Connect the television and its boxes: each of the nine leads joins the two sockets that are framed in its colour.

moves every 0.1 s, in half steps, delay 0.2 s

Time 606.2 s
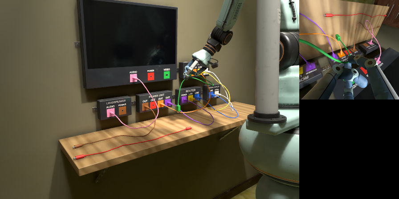C513 R544533516437578495423437493013t500528602i508501644m492501644e596416467

R506552481500484496500
R506550483502490498500
R507542487502496498500
R507530489
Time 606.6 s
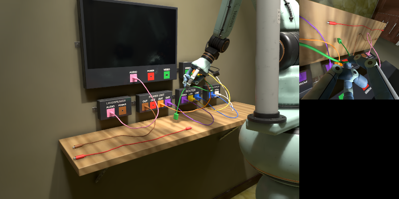C513 R544543511441579484424438480013t500528602i508501644m492501644e593421476

R503516494500500498500
hold
hold
hold
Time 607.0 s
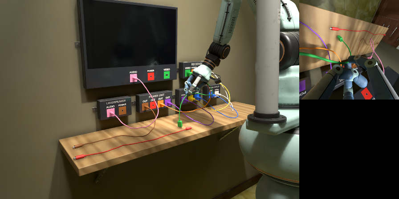C513 R545550509442580483423439478013t500528602i508501644m492501644e592424480

hold
hold
R492490497500500502500
R481482494499500506500
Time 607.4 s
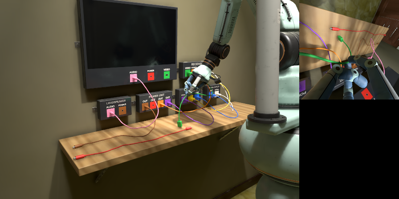C513 R545550509442580483423440478013t500528602i508501644m492501644e592424480

R469478489497500508500
R458480486497500510500
R454486482497500510500
R454496482497500508500
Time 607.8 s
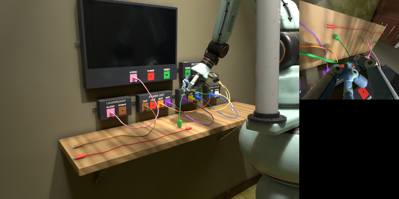C513 R541547507439577482425437479013t500528602i508501644m492501644e591423478

R454508482497500508500
R458520484499500508500
R479534490499502506500
R500544498498502504500
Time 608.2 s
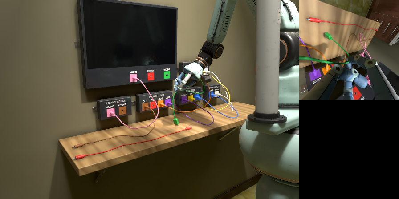C513 R531546503434573481430432480013t500528602i508501644m492501644e587424478

R520542504500500500500
R533538509502500498500
R539534510502500496500
R539532510501500492500
